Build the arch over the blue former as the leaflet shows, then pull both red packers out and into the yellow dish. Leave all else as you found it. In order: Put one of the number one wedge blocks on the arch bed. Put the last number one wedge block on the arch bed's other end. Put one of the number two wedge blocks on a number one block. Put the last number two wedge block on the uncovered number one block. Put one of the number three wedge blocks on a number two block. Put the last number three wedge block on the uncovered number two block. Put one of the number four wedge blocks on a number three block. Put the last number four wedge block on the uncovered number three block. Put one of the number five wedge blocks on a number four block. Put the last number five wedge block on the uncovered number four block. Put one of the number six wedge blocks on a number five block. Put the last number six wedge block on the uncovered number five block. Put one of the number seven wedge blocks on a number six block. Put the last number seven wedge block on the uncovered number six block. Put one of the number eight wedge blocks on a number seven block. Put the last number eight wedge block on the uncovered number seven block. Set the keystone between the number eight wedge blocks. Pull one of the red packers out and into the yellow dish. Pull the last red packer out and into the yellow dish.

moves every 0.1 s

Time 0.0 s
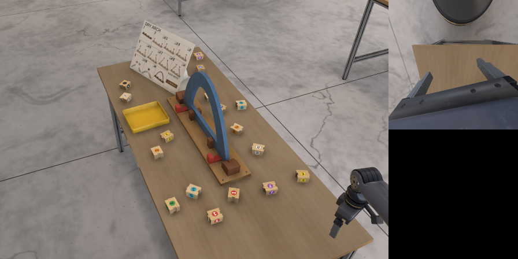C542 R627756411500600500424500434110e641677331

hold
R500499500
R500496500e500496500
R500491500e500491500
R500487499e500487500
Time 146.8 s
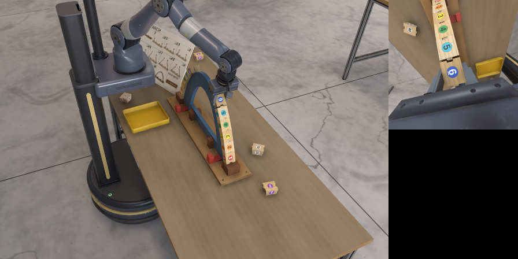C542 R529723539490596525409501459043e477633575

R500503499
R499502500
R499501500
hold
hold
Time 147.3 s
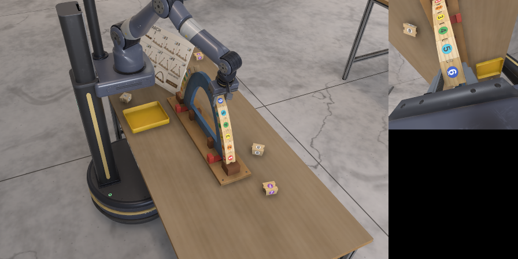C542 R529724539490596525409501459043e477634575

R499500500500500500523
hold
hold
R500499501
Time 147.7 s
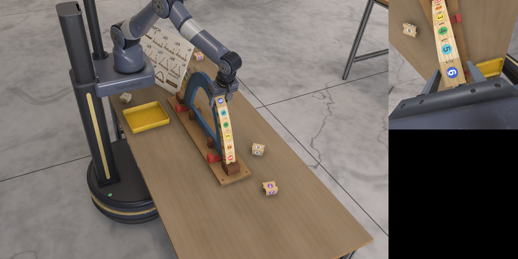C542 R529724539490596525409501459066e477634575

hold
hold
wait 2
R501487497
R503474495
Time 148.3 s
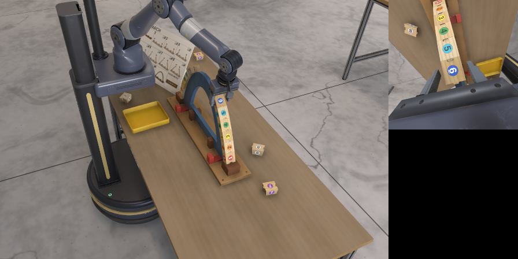C542 R530721538490596525409501459066e477634575

R504463500
R506459511
R507464531500497499500
R506475549500494498500
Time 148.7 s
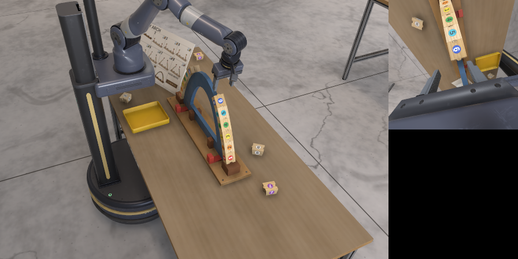C542 R533706546490597524410502457066e475628580

R504487560500492497500
R503497563500492496500
R502505563500491496500
R501509563500490496500
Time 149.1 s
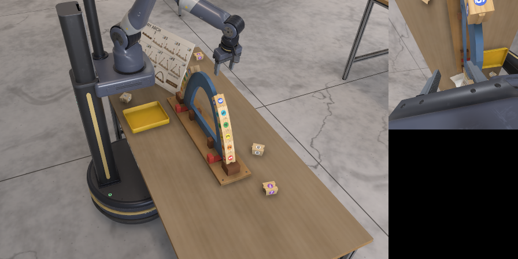C542 R534705569492597523415506447066e471617595

R501512562500490497500
R500514561500490497500
R499516560500490496500
R499518559500490496500
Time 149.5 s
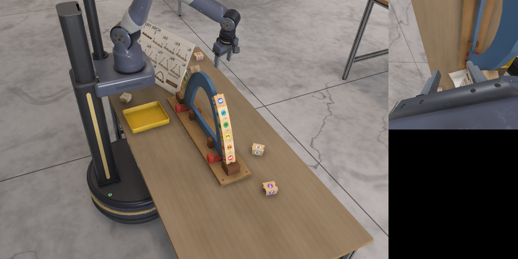C542 R535712599494598521426510433066e469613607

R499519559500489496500
R498521559500488496500
R497522558500488496500
R497524558499487496500
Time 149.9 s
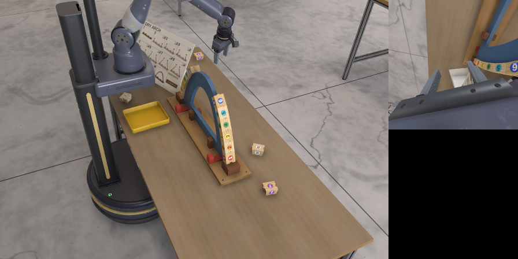C542 R535721622496598519438512422066e471612617

R496524557499487496500
R496525557500487495500
R495526555500487495500
R495527555499487495500
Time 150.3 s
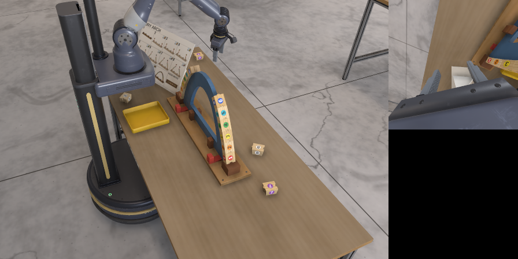C542 R533733649499599516458514410066e475615629

R494527555499487495500
R493527555499487495500
R492527555499487495500
R492527555498487495500
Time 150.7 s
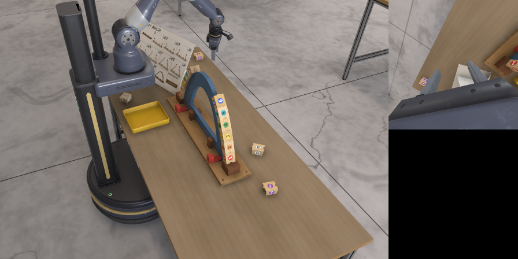C542 R530745673503599514477514404066e480621643

R492527554498487495500
R491527556498487495500
R490525555498488495500
R489524555498488495500
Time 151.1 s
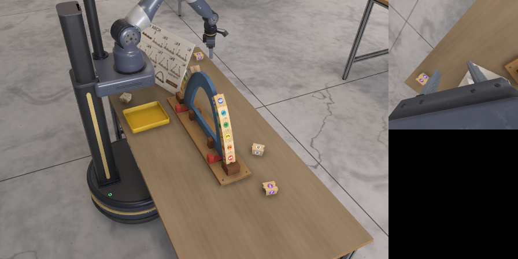C542 R527756695507599511495511401066e481630660

R488524555498488496500
R488524555499488496500
R487524555498488496500
R487523555498489496500
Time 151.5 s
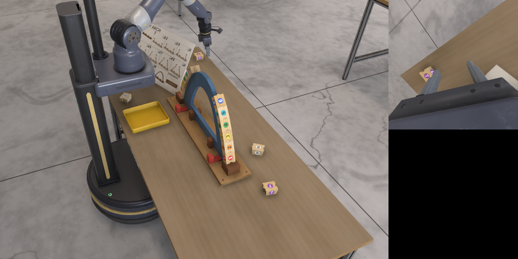C542 R522768722511599508515506401066e479643677

R486522553498489496500
R486522551498489496500
R488519545498491497500
R490517538499492498500
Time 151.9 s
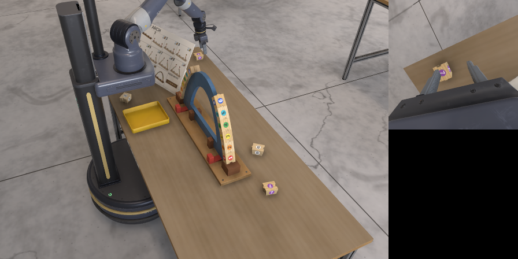C542 R517776741515599506528502404066e475657690

R492515529499493498500
R493512520499495498500
R496506510
hold
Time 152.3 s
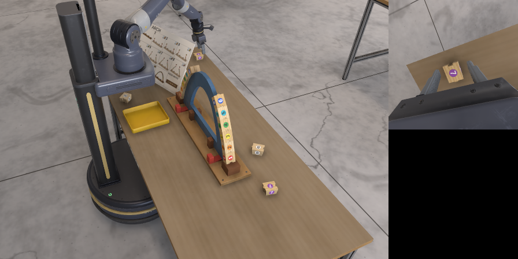C542 R515782751517598506535499406066e472666696

hold
R500499499
R498500499500499500500
R490506499500496500500
R483512498501495501500
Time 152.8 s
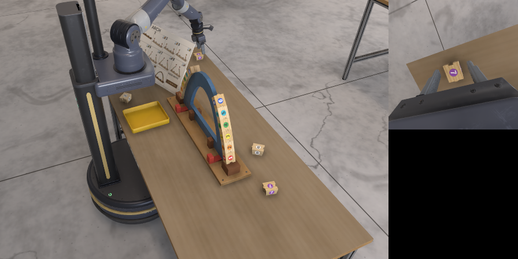C542 R514782751516598506537500407066e471666696

R487519498501496501500
R496523498
R500521499
R500515499
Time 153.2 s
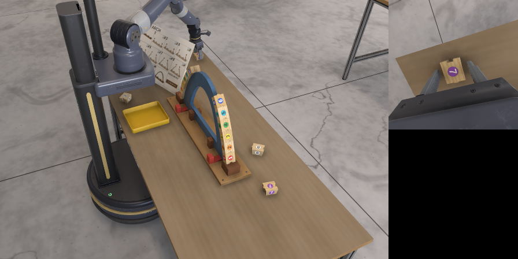C542 R510792751515599507541501409066e471672698

hold
R499501499
hold
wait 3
R500499498
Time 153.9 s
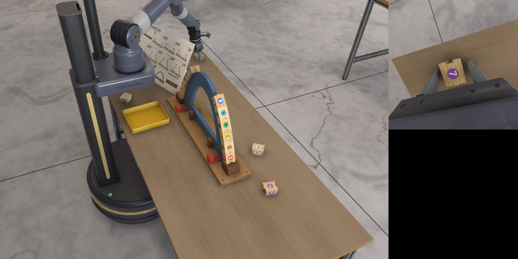C542 R510794751515599508541501409066e471674698

hold
hold
hold
R499499499500500500460
R499499499500500500460
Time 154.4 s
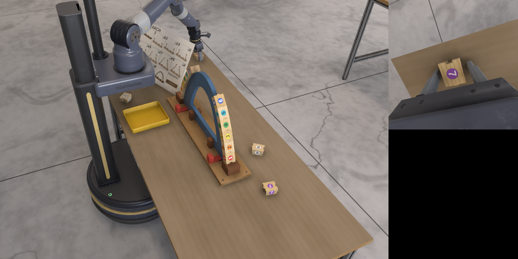C542 R510794751515599508541501409066e472674698

R500499499500500499460
R500498499500500499460
R499498499500500500460
R499499499500500500490
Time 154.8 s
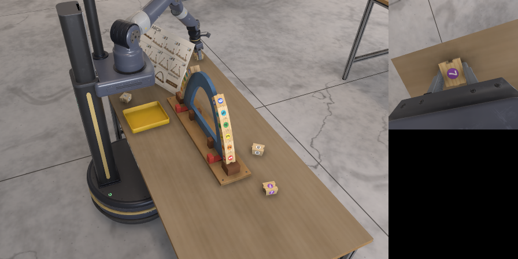C542 R510794751516598507541500409043e471673698

R500494498500502500490
R501483496501506501490
R504474489501513501500
R507468477501522501500
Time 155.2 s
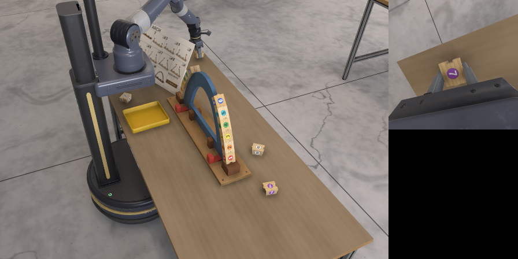C542 R511788749516599507532501405043e471668697

R510466466502530502500
R512462458502535502500
R513462453502537501500
R512462451502538500500
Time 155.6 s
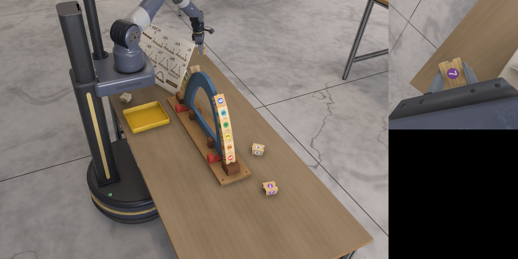C542 R515772732516599502483505402043e474650687

R511463450501538500500
R511463450501538500500
R510464450502538499500
R509466451502537498500
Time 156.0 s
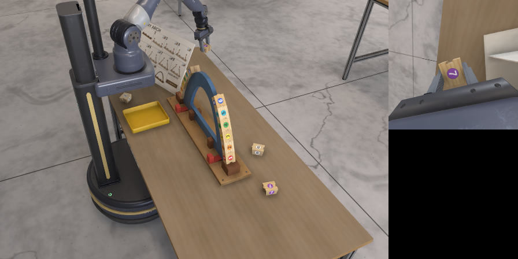C542 R519759713516599497438508422043e474634674

R508466451502538498500
R506467451502538498500
R505468452502538497500
R504469453502538496500
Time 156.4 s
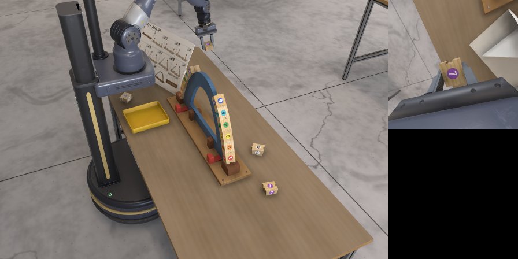C542 R522745693516598492406512468043e471622660

R502470454502538496500
R501471454502537496500
R501472455501537495500
R500472455501537494500
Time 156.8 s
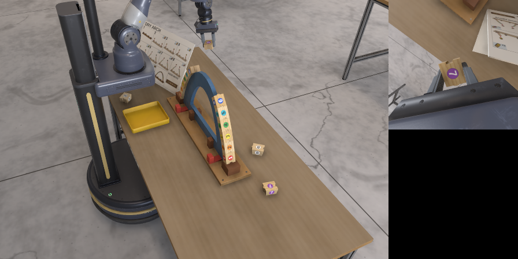C542 R523731671516598485407520530043e465613648

R499472456502537494500
R498472455502538493500
R497474455502538492500
R496475456502537492500
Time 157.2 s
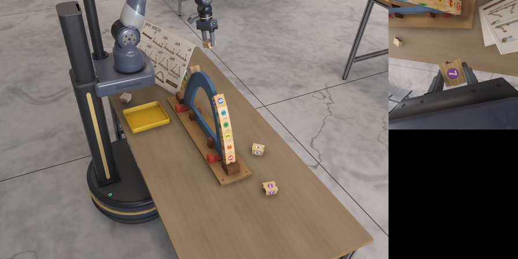C542 R522719652516597480440526576043e456606637

R495475456502536491500
R494476456502536491500
R493478456502536491500
R492478455502536490500
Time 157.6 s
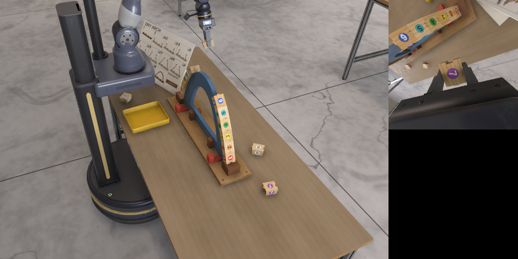C542 R520710635516595475485527595043e446602629

R491479455502536489500
R490480455502536489500
R488483454502537488500
R487486453502536488500
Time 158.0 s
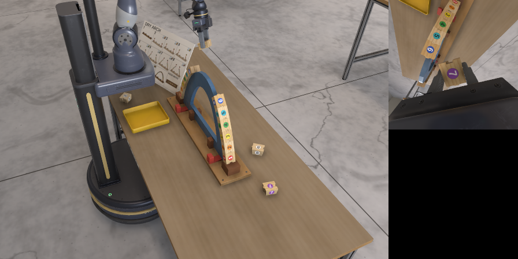C542 R515701613517594469547520586043e435600624

R487490453503535487500
R486497454502534487500
R488507459502530489500
R491518465501524491500
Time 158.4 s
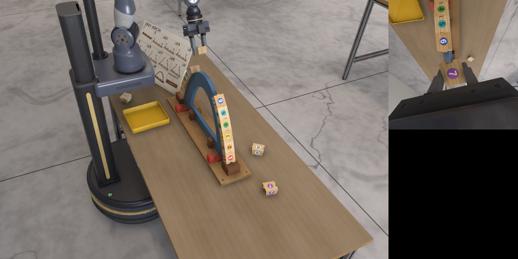C542 R509700594517592464585505553043e430599622

R494525475501515494500
R498526486500506497500
R500520494
R500510499500500500500
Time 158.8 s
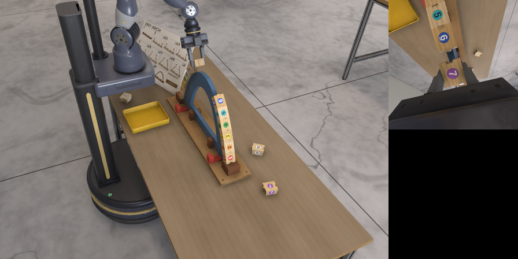C542 R507710587517591462591500540043e436600620

hold
hold
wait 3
R501500500
hold
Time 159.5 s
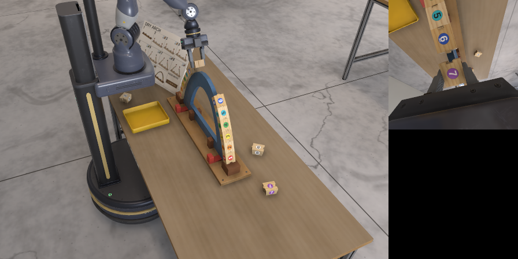C542 R507710587517591462592500540043e437600620

hold
hold
R499507500
R499513500500500501500
R500513501
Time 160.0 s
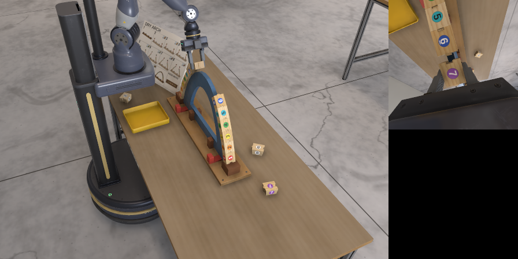C542 R507712587517591462592500540043e439600619

R500509502
R498507502
R498504502
R499503501
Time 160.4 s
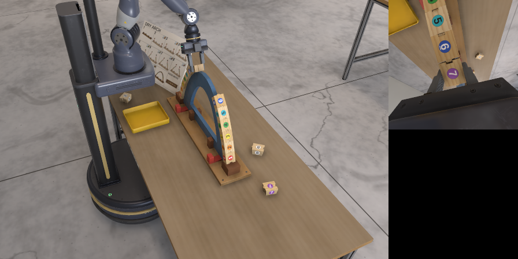C542 R507716588516591462592500540043e442601619

R499502501
hold
R500501500
hold
hold
R500500500
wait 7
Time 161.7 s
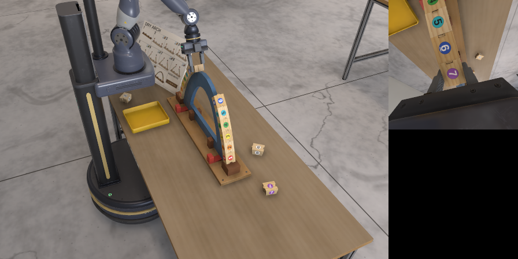C542 R507717588516591462591500540043e442601619

R500500500500500500523
hold
hold
hold
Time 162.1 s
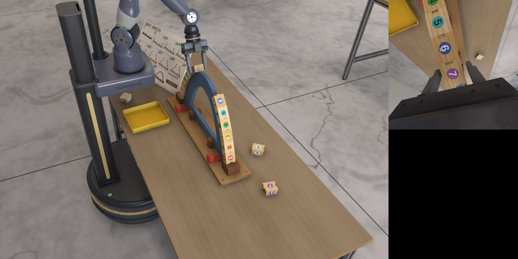C542 R507717588516591462591501540066e442601619

hold
hold
R498491503
R496482505
R496473502501503498500
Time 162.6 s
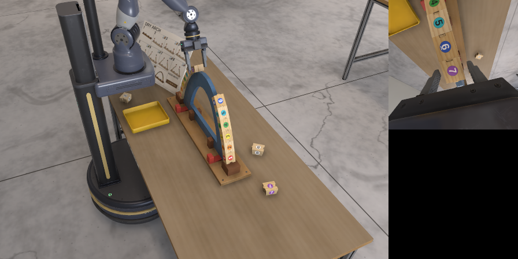C542 R506713589516591462591500540066e438600620

R498470497503507496500
R500475492505511495500
R503484488506513494500
R503493491504508496500
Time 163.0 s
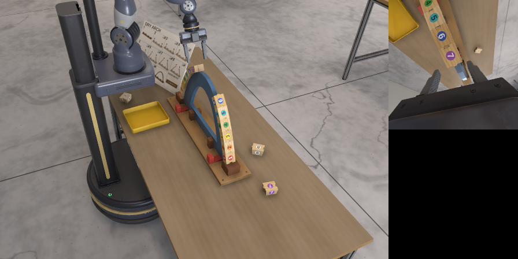C542 R506704587518592465595493529066e430599621

hold
hold
hold
B500498500
B500490500
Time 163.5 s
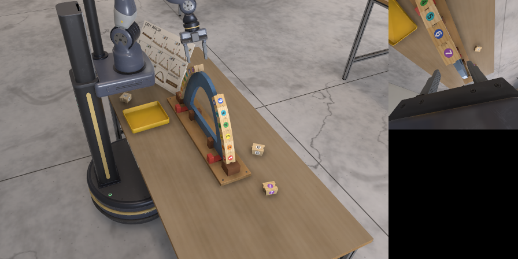C542 R507702586518592466596490525066e430599621

B500479500
B500468501
B500459501
B500450501
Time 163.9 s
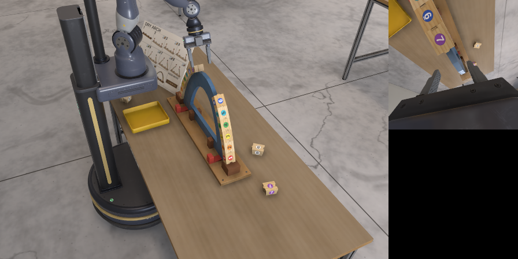C542 R511703574518592466596490525066e435599609

B500443500
B500438501
B500434501
B501432501
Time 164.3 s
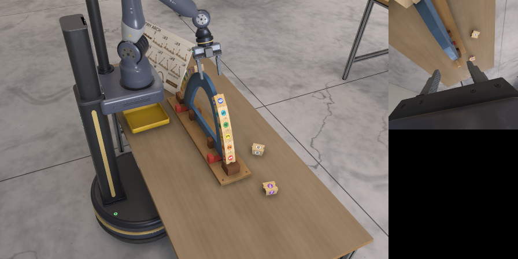C542 R521703550518592467596490525066e444599585

B501432501
B500435501
R499499501500501500500 B500439501
R499499501 B500444500
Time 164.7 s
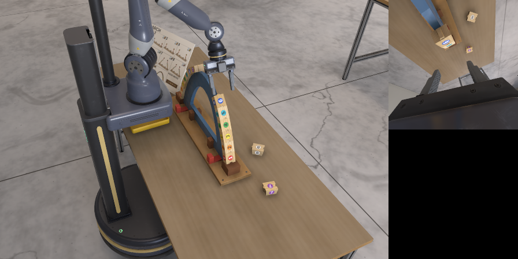C542 R531703527518592467596490525066e455599559

B500452500
B500461501
B500471501
B500480500
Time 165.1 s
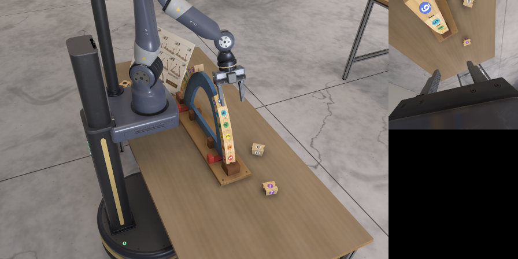C542 R539703508518593467596490525066e462599543

hold
hold
hold
hold
